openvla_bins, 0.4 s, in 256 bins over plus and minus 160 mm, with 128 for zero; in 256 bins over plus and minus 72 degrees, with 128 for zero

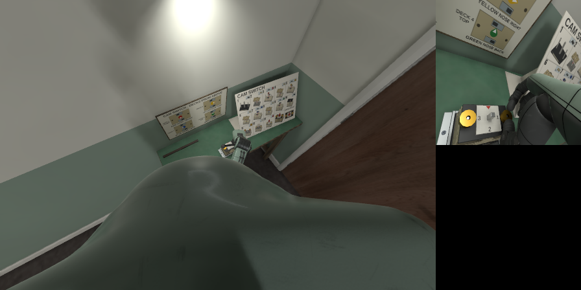R 116 -14 1008, 0 42 91, 9 -90 42, 7, tips 19 38 129, 26 74 131, 8 54 84, -13 49 75. Camera 965, 0 -45 -89

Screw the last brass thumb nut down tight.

128 128 128 128 128 128 26 127 119 130 127 138 131 128 128 128 128 128 128
